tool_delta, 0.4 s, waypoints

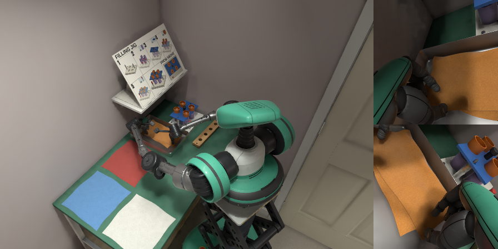R -68 1234 1121, -3 100 1, 2 -1 100, 11, tips 15 28 124, 15 65 126, 6 44 74, -10 40 66, -22 39 60. L -232 1235 1202, 15 98 11, -6 12 -99, 12, tips 15 -28 125, 16 -65 126, 6 -43 74, -9 -40 66, -22 -39 60. Base. Camera 1273, 1 70 71, 100 -1 0

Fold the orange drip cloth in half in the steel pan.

R497501518499497506501t499500501i500500500m500500499r500500500l500500500 L498500518492498499499t500500500i500500500m500500500r500500500l500499500 B500500500
